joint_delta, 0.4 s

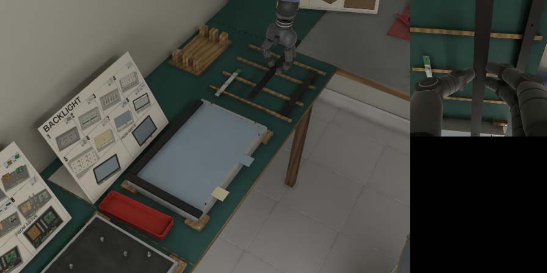R joints 100 56 -121 83 -66 7 -63, 812 -577 105, 5 1 -100, -100 0 -5, 17, tips 0 -18 176, 15 21 178, -15 21 178. Torso joints 753. Base. Camera 241 809 1304, 36 -57 -74, -84 -54 0

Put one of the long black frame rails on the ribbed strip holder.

R448494498446545494464485t500529485i500476490m500476490 B500500500
